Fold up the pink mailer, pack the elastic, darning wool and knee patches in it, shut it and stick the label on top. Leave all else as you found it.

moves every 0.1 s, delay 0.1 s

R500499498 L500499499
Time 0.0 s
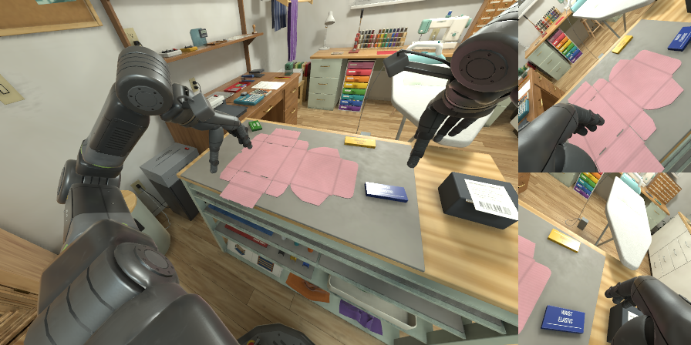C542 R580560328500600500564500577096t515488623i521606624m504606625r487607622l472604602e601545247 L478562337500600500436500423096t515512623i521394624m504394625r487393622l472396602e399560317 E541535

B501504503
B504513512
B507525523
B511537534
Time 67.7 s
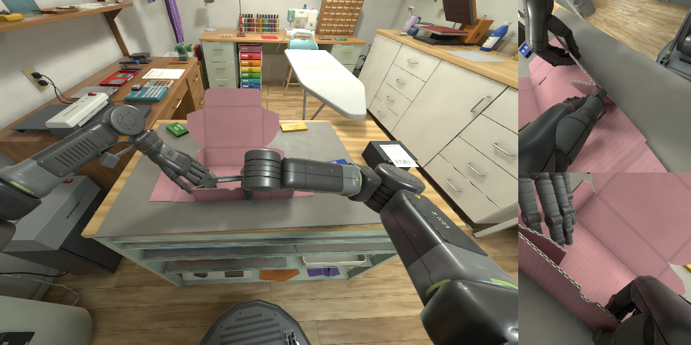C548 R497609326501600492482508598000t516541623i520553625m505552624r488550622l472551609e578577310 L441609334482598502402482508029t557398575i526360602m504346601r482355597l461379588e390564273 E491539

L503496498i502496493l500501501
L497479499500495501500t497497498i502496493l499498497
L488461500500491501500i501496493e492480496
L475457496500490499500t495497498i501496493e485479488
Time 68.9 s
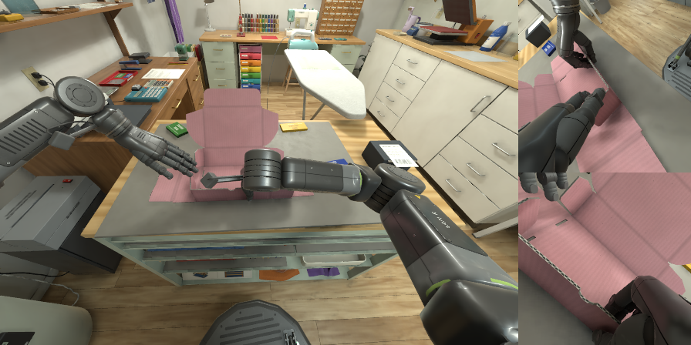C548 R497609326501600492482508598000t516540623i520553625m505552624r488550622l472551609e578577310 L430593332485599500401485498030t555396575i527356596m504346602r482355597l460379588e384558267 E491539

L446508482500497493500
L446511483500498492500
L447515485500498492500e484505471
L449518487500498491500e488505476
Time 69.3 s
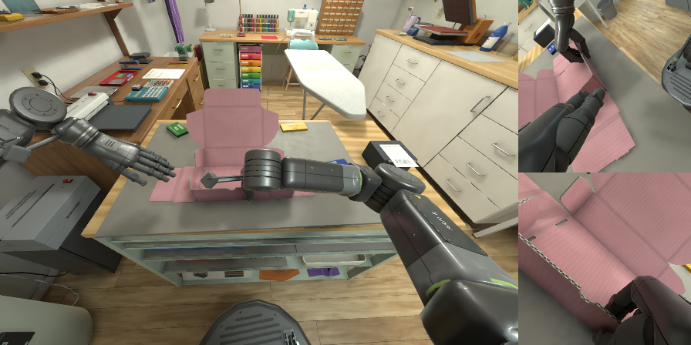C548 R497609326501600492482508598000t516541623i520553625m505552624r487550621l472551609e578577310 L413596327493600500400493495029t555396575i527357597m504346602r482355597l460379588e377561256 E491539

L451524489501497491500e491506482
L455529492501498492500
L465539494500498494500
L477543496500499496500
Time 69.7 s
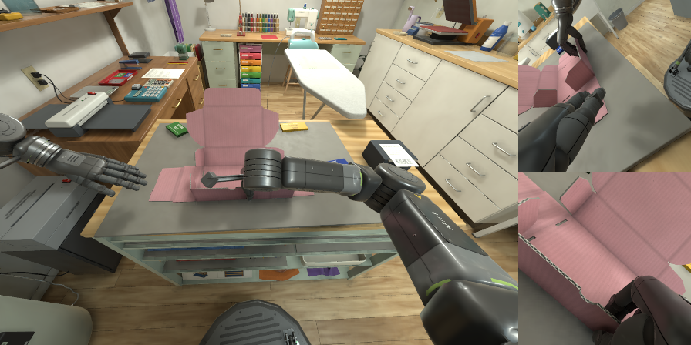C548 R497609326501600492482508598000t516541623i520553625m505552624r487550621l472551609e578577310 L396603322504600501400504492029t555396575i527357597m504346602r482355597l460379588e374563248 E491539

L490531497500500498500
L497512499
hold
L501498500
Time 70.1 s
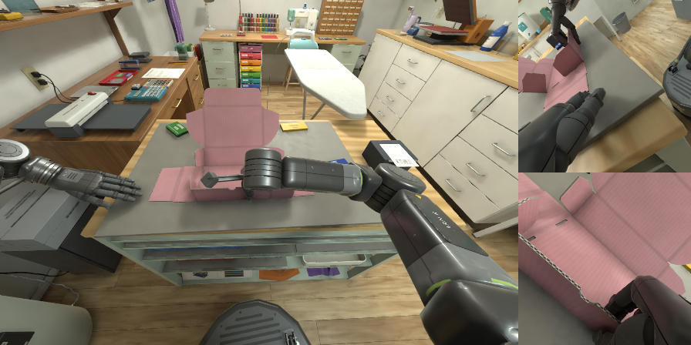C548 R497609325501600492482508598000t516541623i520553625m505552624r487550621l472551609e578577310 L388618321510599501401510491029t555396575i527357597m504346602r482355597l460379588e375568248 E491539

hold
R502504500498501499500 L503501502
R502499501496501499500e498495502 L507505507500501500500
R502495502494500499500 L509506509500502500500
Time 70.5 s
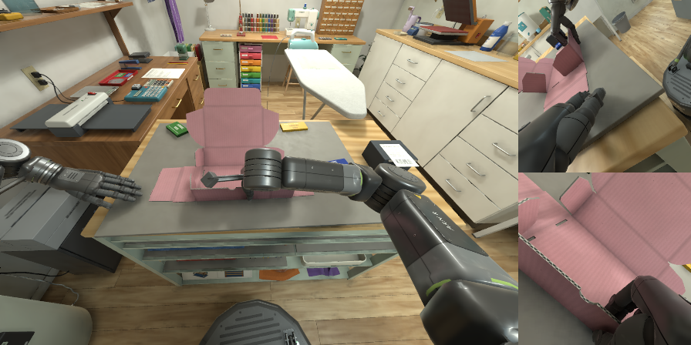C548 R497609326501600491482509598000t516540623i520553625m505552624r487550621l472551609e578577310 L388618321510600501401510491029t555396575i527357597m504346602r482355597l460379588e375568248 E491539

R502491502493500499500
R501487502493500499500 Lm500499498
R500486501493500499500e496487504
R500489501495500500500e498487503 L507499499m499500499
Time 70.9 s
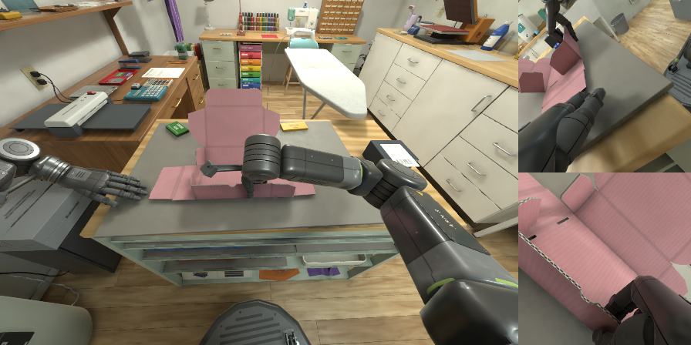C548 R497606326503598483483518597000t516541623i520553625m505552624r487550621l472551609e577574311 L390619323510599501401510493030t555396575i527357597m505346601r482355597l460379588e376568250 E491539

R501494500497500500500 L520500501m500501501
L530500501
L534499501
R501503499502500500500e501498500 L535499503m500501501
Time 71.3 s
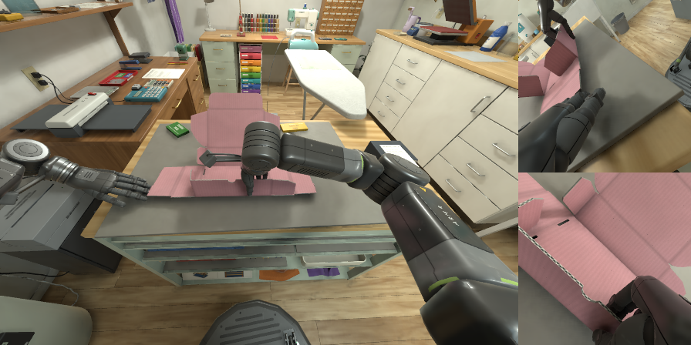C548 R497604326503597478483522596000t516541623i520553625m505552624r487550621l472551609e577571312 L396620324510600501401510493030t555396575i527357597m504346601r482355597l460379588e376569250 E491539

R501509497506500500500e504499500 L537498506m500501501
R501515495509500501500e504504498 L537495509
R501518495510500501500e504509497 L536489511m500501502
R501514496508500501500 L532481509
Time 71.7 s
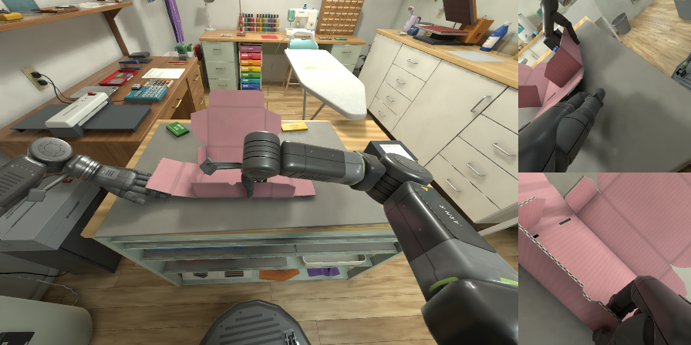C548 R497607326503599484483516597000t516541623i520553625m505552624r487550621l472551609e578571311 L409619326510599501401510493029t555396575i527357597m505347602r482355597l460379588e377570252 E491539

R501508497504500500500t502534480i499478489m500491495r501496498 L529474505
L528473502l500501501e502490508
L532477503l500498497
L529485502m499497496
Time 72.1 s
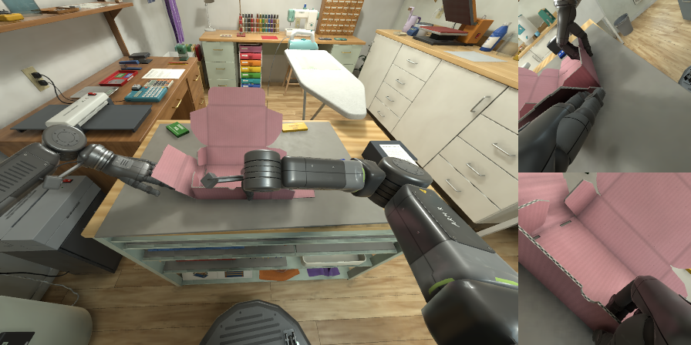C548 R497609326502600493483507598000t516541623i520553625m505552624r487549621l472551609e579573311 L421611329510600501401510493028t555396575i526357597m505350606r482355597l460379588e379568256 E491539

Rr501498499 L518493501m499495494
L497496499500499500500m498495494
L477497497500498501500
L463495495500496501500m498495494
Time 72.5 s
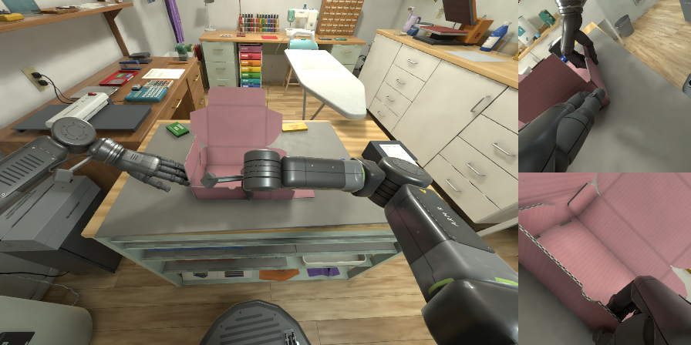C548 R497609326502600493483508598000t516541623i520553625m504552624r488549621l472551609e579573311 L427607330510600501401510493028t555396575i527357597m505349605r482355597l461379588e379567257 E491539

L459493494500494502500
L459490492500492503500
L460488492500492504500m501500500e489489483
L469489493499493503500m501502502e492490487
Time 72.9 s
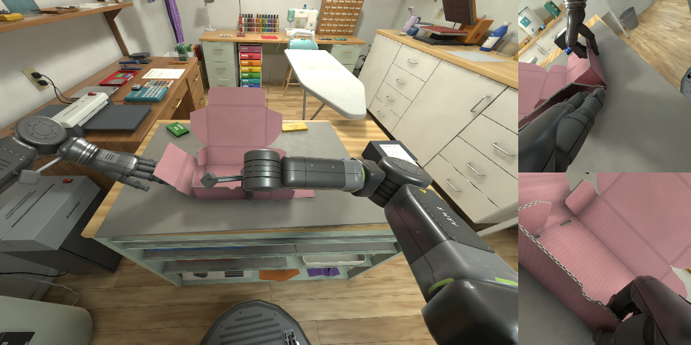C548 R497609326502600493483508598000t516541623i520553625m504552624r488549621l472551609e579573311 L414606328508600501401508487030t555396575i527357597m503345600r482355597l461379588e376565251 E491539

L484494496m501502503
L496498499
hold
hold
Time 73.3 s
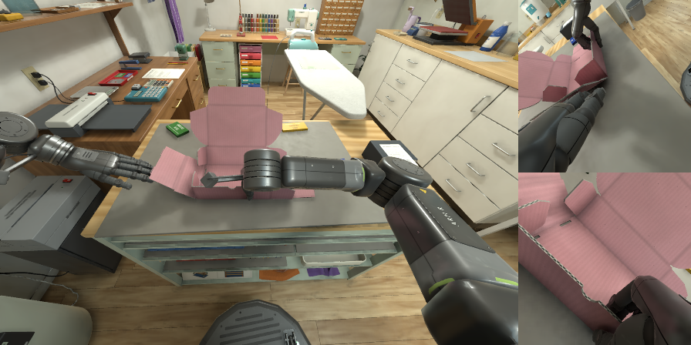C548 R497609326502600493483508598000t516541623i520553625m504552624r488549621l472551609e579573311 L403603326505600501402505479030t555396575i527357597m504346601r482355597l461379588e374563248 E491539

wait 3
L502498500
hold
Rr500499499
L501499500
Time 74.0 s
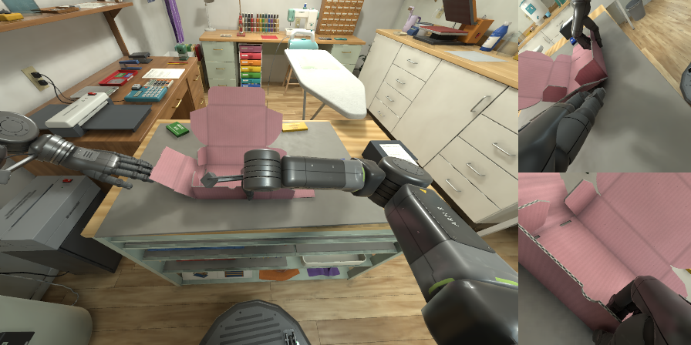C548 R497609326502600492483508598000t516541623i520553625m504552624r488549621l472551609e579573311 L404603326504600501402505479029t555396575i527357597m504346602r482355597l461379588e374563248 E491539

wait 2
Lt511507504i499504505m500503502r500501501
Lt523532520i498514514m500510509r501506506
Rr500499500 Lt515563538i496529523m500525518r503515514l503503503
Lt481586546i496530521m500537519r504522517l506507507
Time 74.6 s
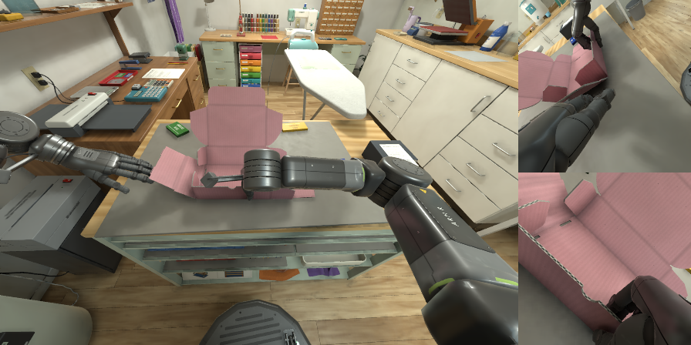C548 R497609326502600492483508598000t516541623i520553625m504552624r488550620l472551609e579573311 L404603326504600501402505479033t566404579i526361602m504350605r482357599l461379588e374563248 E491539

Lt442588532i497520513m500532513r504524515l510514512
Lt445560513i498513506m500523506r502519509
Lt468528501r501515506
Lt489512497r501510504l502503502
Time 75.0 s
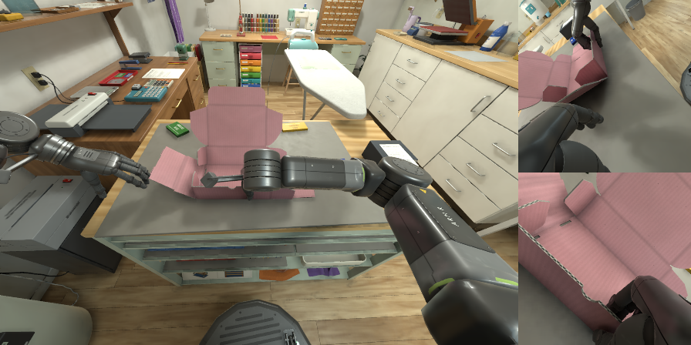C548 R497609326502600492483508598000t516541623i520553625m504552624r488550621l472551609e579573311 L404603326504600501402505479096t523505625i521393624m504390625r487385618l471393600e374563248 E491539

Rt501527487i499483492m500493496 Lt494505499
Rt500510497i500494498m500498499r500499500 Lm500501500
R501505498t500499500i499500500m500501500r500501500
R500504497i497502500m500502500r500502500l500502500
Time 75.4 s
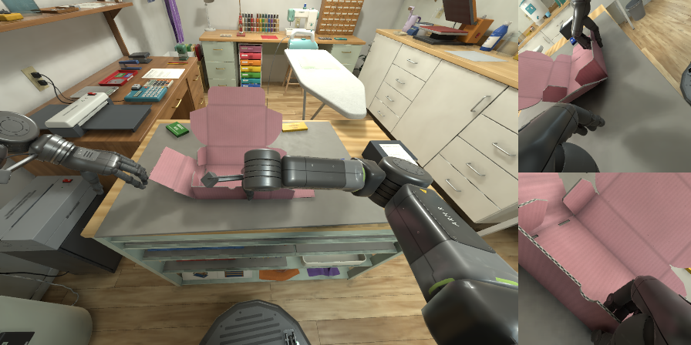C548 R497609326502600492483508598000t517539623i523553625m504551624r488549621l472551609e579573311 L404603326504600501402504479096t516512623i521396625m504393625r488393621l472395602e374563248 E491539

Rt499501499i499500500m500501500r500501500l500501500 L501496498500499500500t500494502i500502501m500503500r500503500l500502501
R501501499t499501499i499501500m500501500r500501500l500501500 L506479491500497500500t500489502i500508501m500508500r500509500l500506504
R501500499t499498499i499504500m500504500r500504500l500504500 L511462485500493500500t500485501i500511500m500512500r500512500l500509505
R501499499t499491500i499512500m500511501r500514501l500511500 L519458483500488501500i500511500m500512500r500512500
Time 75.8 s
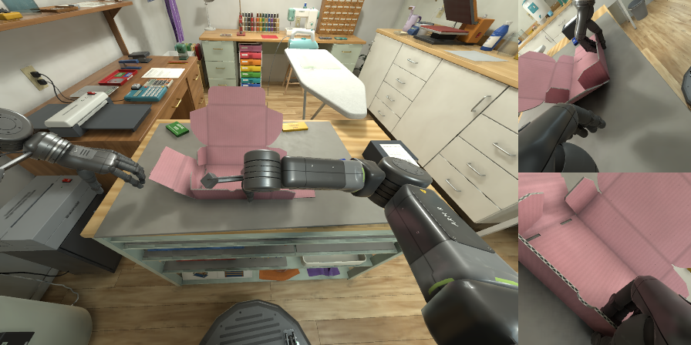C548 R497609325502600492483508598001t516537623i521554625m504553624r488551621l472553609e579573311 L405598324505600501403505477089t515504625i521402626m504399625r488399622l472399604e373562246 E491539

R501498499t499495500i500509500m500506501r500509501l501507500 L525466486500484501500t500491499i500509499m500512500r500512500l500506503
R501492499t499491501i500514500m500509501r500510500l500512500 L529476491500481500500t500490500i500511500m500512500r500512500l500508503
R501486499t500496501i501510500m500505501r500505500 L528483495500480500500t500486500i500511500m500512500r500512500l500511502
R500482498t500493501i501506500m500508500r500508500l500510500 L528488497499480500500t500487500i500512500m500512500r500512500l501511501
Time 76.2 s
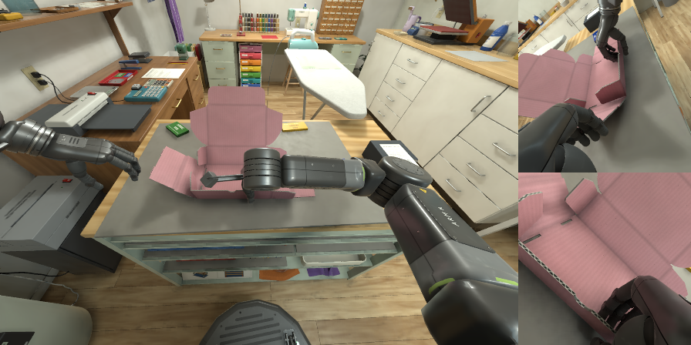C548 R497608325502600491483509598020t515529623i520567625m504563625r488563621l472564609e579572311 L414586319503600502410504456061t515491624i521415625m504414625r488414621l472409608e370558240 E491539

R501482498t500497501i501500501m500504501l500505500 L529491497499481501500t499500500i500501500m500501500r500506500l500509500e499492498
R501482498t500495501i500501501m500506501r500506500l500506500 L530493498499481500500t500491498i500506499m500503499r500505500l500508500
R502480498m500504500r500504500e500480504 L532495499500481500500t500501500i500502500m500502500r500502500l500502500
R507469498500497500500t500497500m500503500e506468503 L534496500500480500500t500497500i500505500m500505500r500503500l500504500
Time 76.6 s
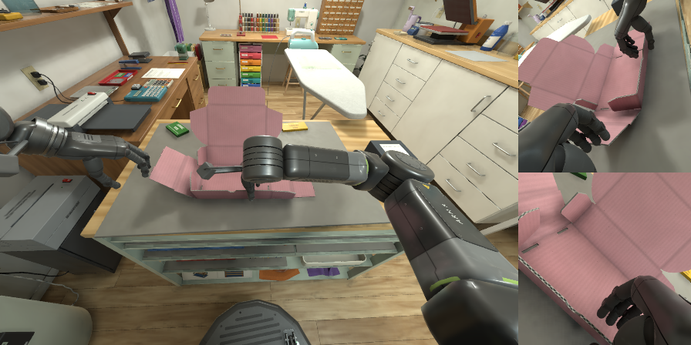C548 R497602325502600492483509598030t515525624i521570625m504569626r488570621l472571609e578569312 L424583319502600501423502437049t515484624i521421625m504420625r488423622l472420609e370555238 E491539

R514459499499494499500e516458501 L535496500500481500500t500499501m500504501
R527460500498489498500e531461494 L537498500499481500500t500493500i500504500m500501500
R537470501497485498500e542474486 L538500501499480500500t502477495i500512498m500505499
R542482504497482498500 L538500501499480501500t500496499i500503499m500502499
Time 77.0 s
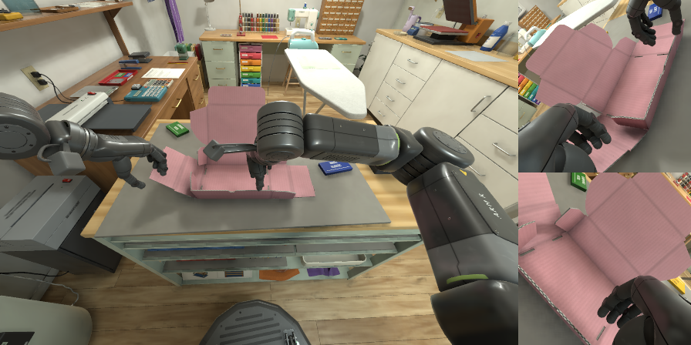C548 R502588325504599491475510596035t515522624i521572626m504572625r488572621l472574609e584555312 L437582319501600501442502419039t515480624i521427625m504425626r488425622l472424609e371553243 E491539

R542489507497481498500 L539500501500480501500t500506500i500497500m500501500
R541495510497481498500 L540501501500480500500t499513502
R540497514497482498500 L541502502500480500500
R539498517497482497500 L541502502499480500500
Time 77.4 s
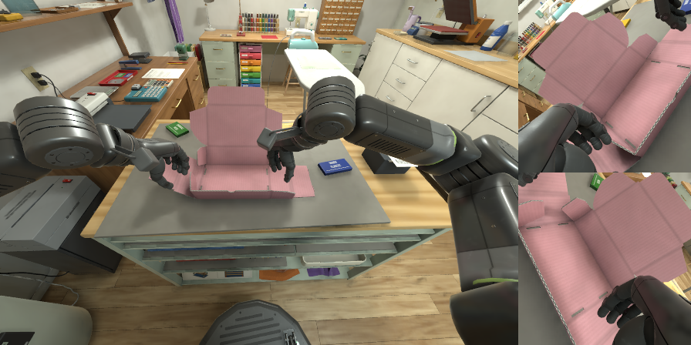C548 R518583327510599488453515587035t515522624i521572626m504572625r488572621l472574609e601553304 L451583320500600501466501406035t515477624i521428625m504427625r488426622l472424609e377552257 E491539

R538499519497481497500 L541503502499481501500
R538499520497481497500 L541504502500481501500e540492543
R537500521497481498500 L540503502500482500500e543492539
R537501521497481498500 L527502501500488500500
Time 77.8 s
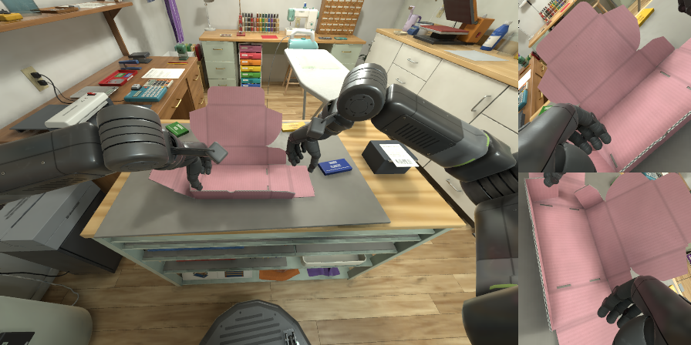C548 R535583336517598487431521569035t515522624i521572626m504572625r488572621l472574609e611555296 L469584322499600500494500400038t515479624i521427625m504426625r488426622l472424609e391550274 E491539

R537501522497481497500
R536501522498481497500 L500500499500499500500
R535500523498481497500
R536501523498481497500
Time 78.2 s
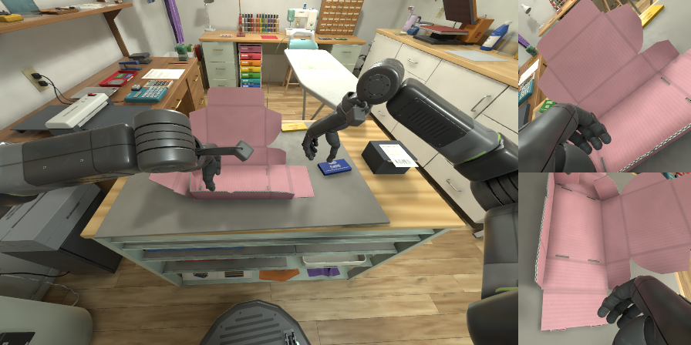C548 R550584345523597489416526549035t515522624i521572626m504572625r488572621l472574609e615555293 L474585322499600500502500400038t515480624i521427625m504426625r488426622l472424609e398549281 E491539

R534501522497482497500
R522500514498488498500
R508499505 L499499499
hold
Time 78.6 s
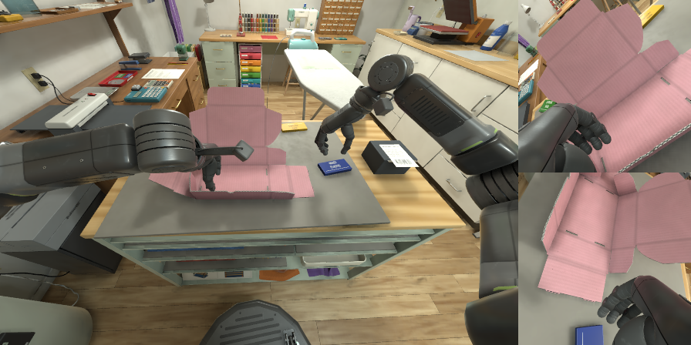C548 R561585353527596490409529530035t515522624i521572626m504572625r488572621l472574609e613556294 L474585322499600500502500400038t515480624i521427625m504426625r488426622l472424609e398549281 E491539

hold
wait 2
L499499499
R498498499 L498499499
R497498499
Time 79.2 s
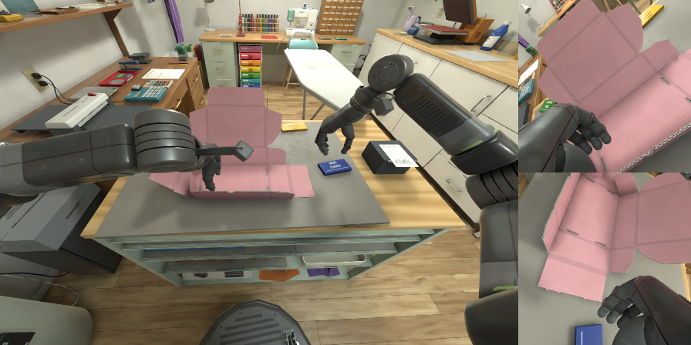C548 R561585353528596491409529530035t515522624i521572626m504572625r488572621l472574609e613556294 L474585322499600500502500400038t515480624i521427625m504426625r488426622l472424609e398549281 E491539

L498499499
hold
hold
R500499499
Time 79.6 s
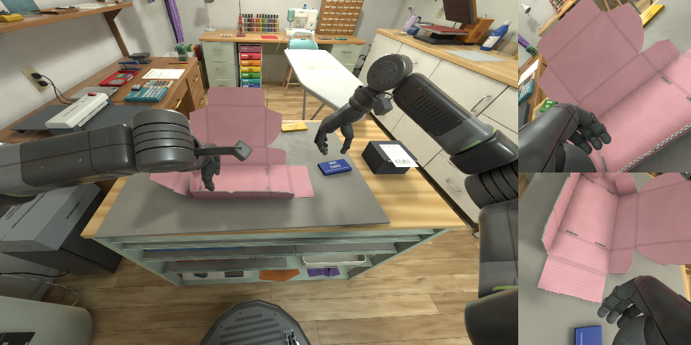C548 R561585353528596491409529530035t515522624i521572626m504572625r488572621l472574609e613556294 L474585322499600500502500400038t515480624i521427625m504426625r488426622l472424609e398549280 E491539

Rt505502500i500504500m500501500
Rt529516497i501523499m500512502r500505501l500501500
Rt548536485i503545492m500535503r498522502l497510499
Rt548555468i505562476m500565489r497543496l492527493
Rt522563456i505548474m500566477r496557483l490540483
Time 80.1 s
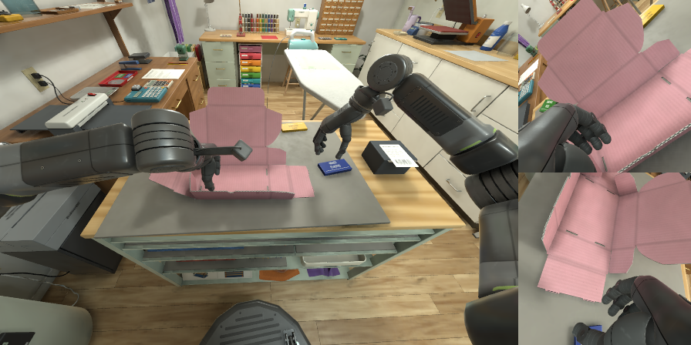C548 R561585353528596491409529530041t552542619i523604623m504594629r487585624l471579609e613556294 L474585322499600500502500400038t515480624i521427625m504426625r488426622l472424609e398549280 E491539

Rt495553460i503524482m500544476r497546480l491537479
Rt484531477i501507493m500518485
Rt488511493i500505495m500507493r499510492l498509491
Rt494503500r499507492l499503496
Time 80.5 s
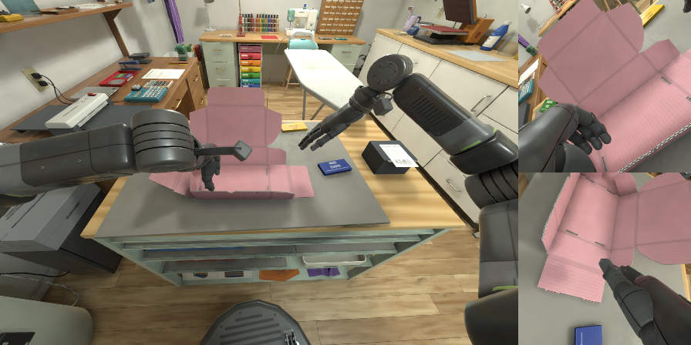C548 R561585353528596491409529530027t559603574i526640601m504650605r483639604l460621588e613556294 L474585322499600500502500400038t515480624i521427625m504426625r488426622l472424609e398549280 E491539

Ri500502497l500502498 L499510499499500500500t500498500r500502500l500501500
L499529500498500500500t501492499i500503500m500502500
L499546501497499500500t500498500i500501500m500501500
L499552502497499500500t500491499i500505500m500503500e500527499
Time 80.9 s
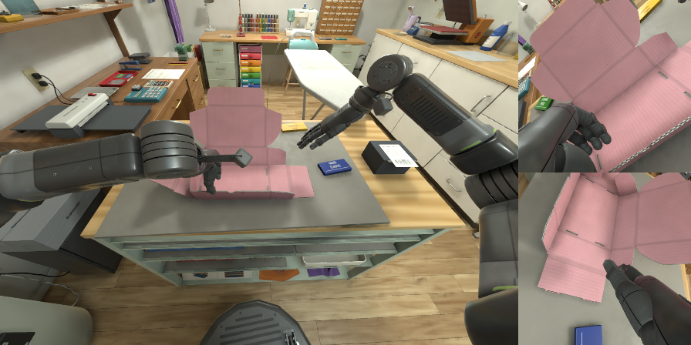C548 R561585353528596491409529530029t556604574i526643597m504654602r482644598l460623585e613556295 L474590322499600498502498400035t515477624i521427625m504427625r488427622l472424609e397552281 E491539

Rl500501499 L500547501497500500500t499504501i500499500m499500500e500523499
Re501497500 L499537500498500500500e500518498
L499522498t500506501m500499500
L499507498
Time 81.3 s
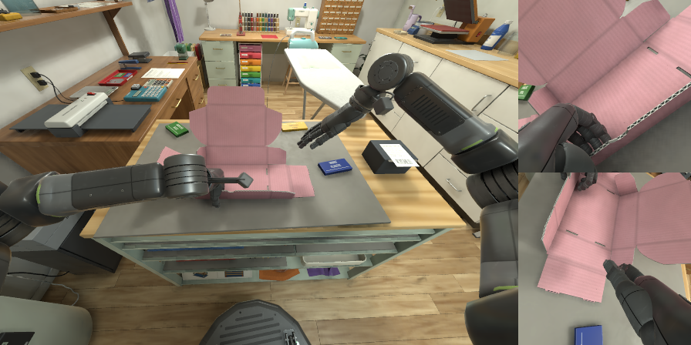C548 R561585353528596491409530530029t556604574i526643597m504654602r482645597l460624584e613555294 L474608323499600494503494400033t515476624i521429625m504428625r488427622l472425609e398561280 E491539

Rl500500499 L499502497500500500500t500497500i500499501r500502500l500503500
L499501499t501488498i500504500m500503500
L499501500t502477494i500510498m500506499r500504500l500505500
Rl500501499 L499500500t504466487i500517495m500510497
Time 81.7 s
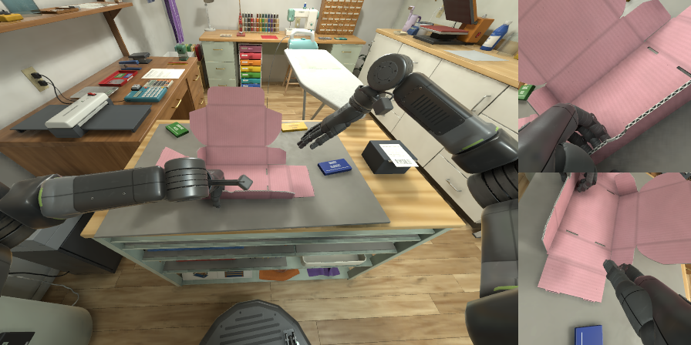C548 R561585353528596491409530530029t556604574i526643597m504654602r482645597l460622586e613555294 L474609323499600495503495400027t515472624i521430625m504429625r488429622l472427609e398562280 E491539

L499500499t503474489i500516495m500509497r500505500l500505500
L499498500t503478489i500514496m500509498r500505500l500505500
Rl499501498 L499497501i499515495
L500498502t502481490i499517494m500507498r500504500l501504500
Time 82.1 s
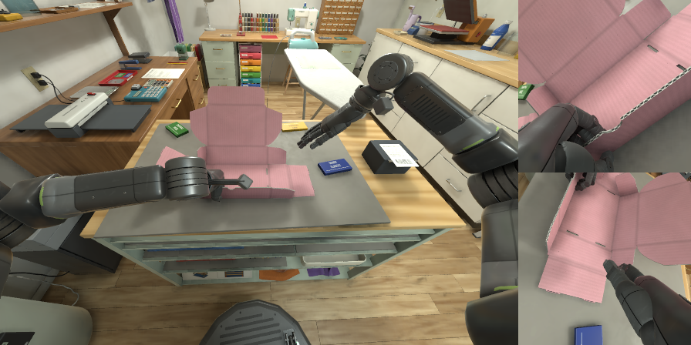C548 R561585353528596491409529530029t556604574i526643597m504654602r482645597l460624585e613555294 L474610323499600495503495400000t517452618i521439623m504438623r488435622l472433609e398562280 E491539

L500499502499500500500t502480489i499518494m501508498r500505500l501504500
Rl500501499 L499499502t503479488i500518493m501508497l500504500
L499499501t503478487i499519493m501509497r500504500l500504500
L499499501t503476486i499519492m500509497r500506498
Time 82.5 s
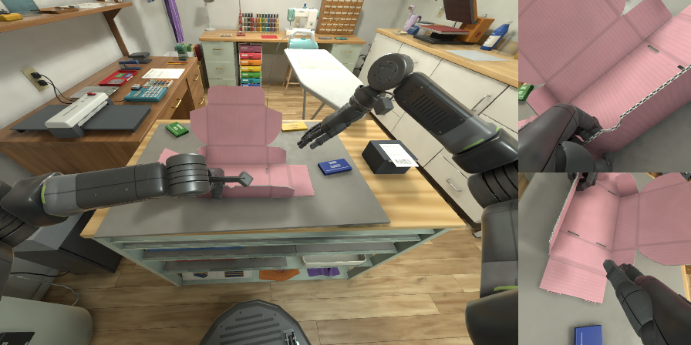C548 R561585353528596491409529530029t556604574i526643597m504654602r482645597l460622586e613555294 L474609325499600494503494400000t517453619i522440624m505439623r488439622l472438609e398562280 E491539

Rl500501498 Ll500502500
Lt503475486i499519492m500509497l500502500
hold
Rl500501499 L501499497499497500500t503474485i498520492m500510496l500502500
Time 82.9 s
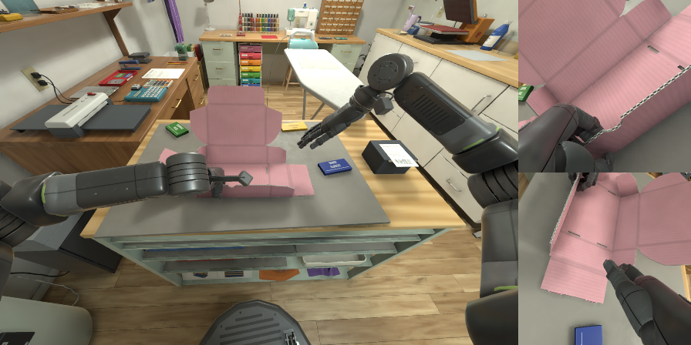C548 R561585353528596491409529530029t556604574i526643597m504654602r482645597l460622586e613555294 L474609325499600494503494400000t517453620i521441624m504440624r487440621l472440609e398562280 E491539

L504499494498491500500
L506501493497489500500
Rl499502498 L504505495497493500500t503473484i497520491
L501506497497498499500l501502500
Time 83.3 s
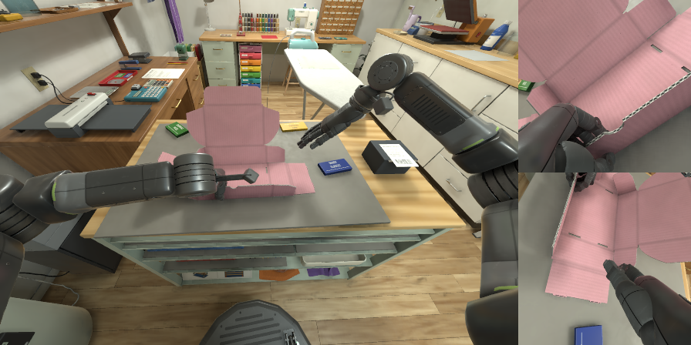C548 R561585353528596491409529530029t556604574i526643597m504654602r482645597l460623585e613555294 L475609324500600492512492401000t518454620i524442624m503441624r487440621l472442609e401562282 E491539

hold
L500506497t503471483i491519491r501503499
hold
hold
R492504514500499500500 Lt502470482i490520490m501509496
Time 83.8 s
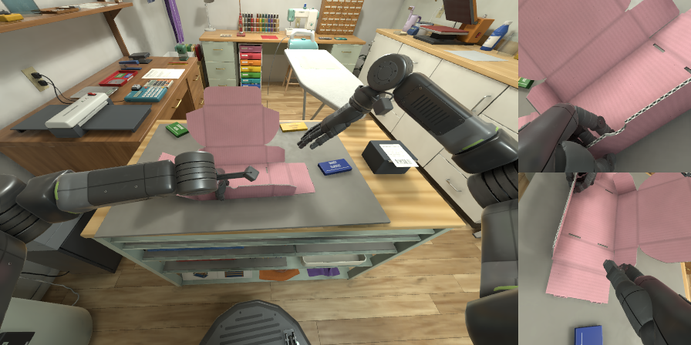C548 R561585353528596491409530530029t556604574i526643597m504654602r482645597l460623585e613555294 L475610324501600491513491401000t518455621i530444624m504442624r488441621l473443609e401563282 E491539

R485509530500498500500
R480513539500497500500
R480512540501497500500
R480511539501496500500
